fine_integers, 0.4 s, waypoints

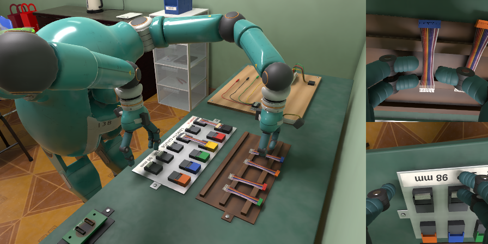R 326 -63 38, 11 -4 -99, -2 100 -4, 76, tips 0 -47 146, 12 46 147, -12 45 147. L 614 155 22, 0 -1 -100, 10 -99 1, 18, tips 0 18 130, 12 -17 131, -12 -17 131. Base. Camera 804 -480 532, -52 67 -54, 81 59 -4
32560,-6339,3819,-301,30269,-638,7601,0,-4741,14564,1152,4604,14669,-1152,4537,14661,61441,15513,2245,31299,1574,-19,1754,0,1793,12970,1151,-1682,13064,-1152,-1660,13075,0,0,0

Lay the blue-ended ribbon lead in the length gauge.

32546,-6335,3818,-301,30268,-634,7583,0,-4716,14565,1152,4595,14677,-1152,4502,14659,61464,15602,703,31285,1883,48,1765,0,1813,12976,1151,-1620,13060,-1151,-1591,13076,5,1,0
